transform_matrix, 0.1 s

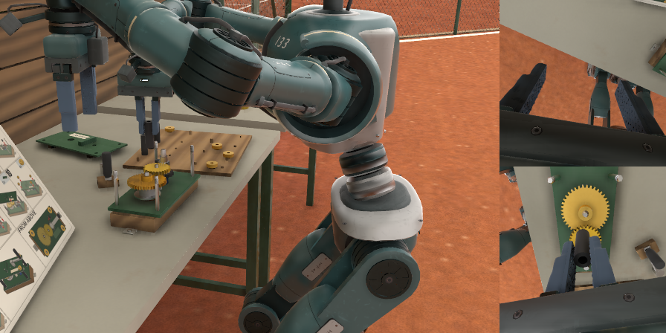R 393 -15 195, 0 -1 -100, 100 0 0, 17. L 417 322 317, 0 0 -100, 0 -100 0, 80. Base. Camera 118 1154 559, 5 -93 -35, -100 -6 2
right matrix: 0.001 1.000 0.004 0.393 1.000 -0.001 -0.010 -0.015 -0.010 0.004 -1.000 0.195; gripper: 0.017
left matrix: 1.000 0.002 -0.004 0.417 0.002 -1.000 0.000 0.322 -0.004 0.000 -1.000 0.317; gripper: 0.080
base: 0.000 0.000 0.000

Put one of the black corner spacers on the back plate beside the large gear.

right matrix: 0.001 1.000 0.004 0.376 1.000 -0.001 -0.006 0.031 -0.006 0.004 -1.000 0.190; gripper: 0.000
left matrix: 1.000 0.002 -0.003 0.417 0.002 -1.000 -0.001 0.322 -0.003 0.001 -1.000 0.317
